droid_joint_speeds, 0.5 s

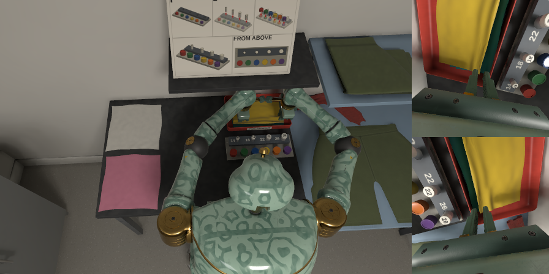R joints 95 38 -71 83 116 -119 -7, 632 -238 77, 10 0 -100, 100 -1 10, 13. L joints 93 -10 -58 50 98 -128 6, 635 -46 78, 9 -1 -100, -100 0 -9, 13. Torso joints 173. Base. Camera -40 157 1197, 46 -3 -89, -6 -100 0

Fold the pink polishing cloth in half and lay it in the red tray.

[0.10, 0.01, -0.09, 0.19, 0.19, -0.08, 0.26, 0.75, -0.01, 0.21, -0.04, 0.43, 0.40, -0.32, 0.43, 0.74, 0.000, 0.000, 0.000, 0.000]
